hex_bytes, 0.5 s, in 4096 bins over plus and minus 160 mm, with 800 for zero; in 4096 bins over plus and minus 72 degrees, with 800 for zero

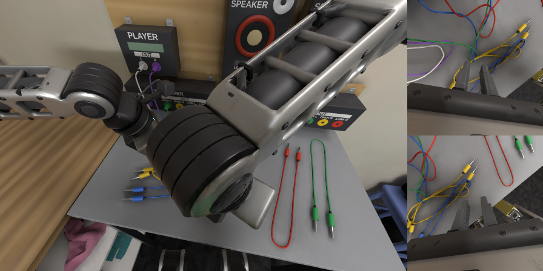R 58 291 111, 29 93 23, 78 -9 -61, 23. L -79 319 237, 35 91 21, 50 1 -86, 20. Base. Head 0 49. Camera 1245, 0 75 66, 100 0 0

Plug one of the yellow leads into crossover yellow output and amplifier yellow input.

8048027FE800800800CAF77F93D8FB7EA7FB82CD12800800800800800
